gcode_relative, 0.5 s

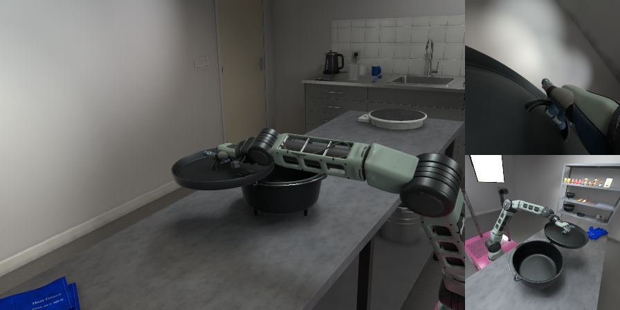R 948 186 1152, 53 -7 -85, 83 -14 53, 0, tips 46 84 66, 19 37 54, 4 37 52, -10 37 69, -26 50 70. Camera 156 1090 1609, 60 -73 -33, -79 -61 -6

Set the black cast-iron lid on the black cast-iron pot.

G91 G1 X-22.8 Y-119.0 Z1.1
M100 (index) -0.6 -0.5 -2.0
M100 (middle) 0.0 -0.2 -2.7
M100 (ring) 0.1 -1.0 -1.0
M100 (little) 0.0 -1.9 -2.1
